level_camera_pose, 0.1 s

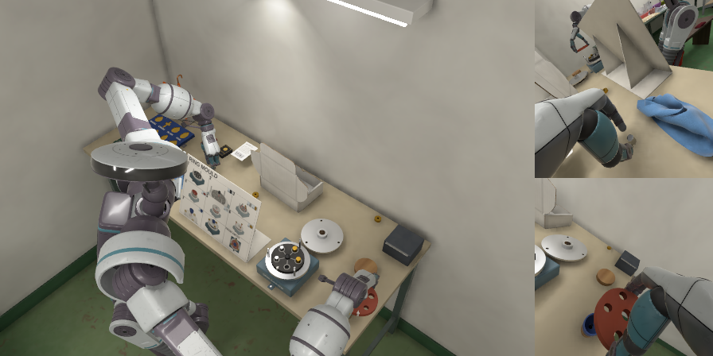R 251 1480 833, 0 100 1, 65 0 76, 119, tips 21 -11 152, 30 129 154, 6 128 155. L -337 1587 1613, -8 100 -4, -49 -1 87, 14, tips 21 -34 153, 23 -83 155, 9 -54 93. Base. Camera 2440, -3 72 69, 100 4 0
R563870458500600501565500576119t500500500i500500500m500500500 L416897653492600496451499587014t500500500i500500500m500500500 B500500500

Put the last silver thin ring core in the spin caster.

R563870458500600500565500576105t499508501i499489503m499495500 Li499500499
